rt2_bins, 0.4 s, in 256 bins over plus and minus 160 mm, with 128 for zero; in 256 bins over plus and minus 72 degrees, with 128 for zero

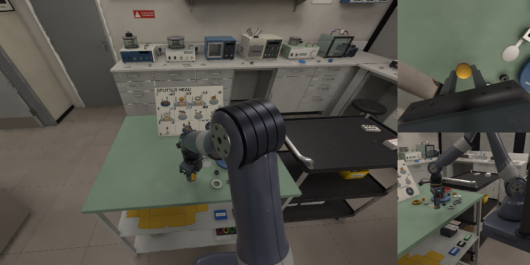R 446 206 53, 0 0 -100, 87 -49 0, 37. Base. Head 3 40. Camera 25 158 674, 76 3 -65, 4 -100 0

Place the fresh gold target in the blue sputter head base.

0 165 81 154 128 128 128 188 128 128 128 128 128
